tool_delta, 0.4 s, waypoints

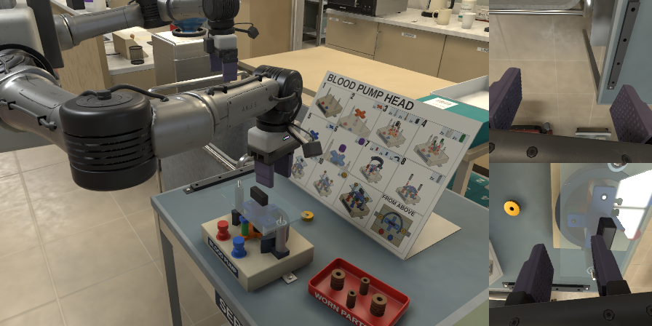R 53 398 681, 0 100 0, -69 0 -72, 42. L -62 313 1098, 0 100 0, 38 0 -92, 94. Base. Camera 563, 0 48 88, 100 1 0

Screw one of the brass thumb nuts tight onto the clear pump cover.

R508422564500500445500 L500500500 B500500500
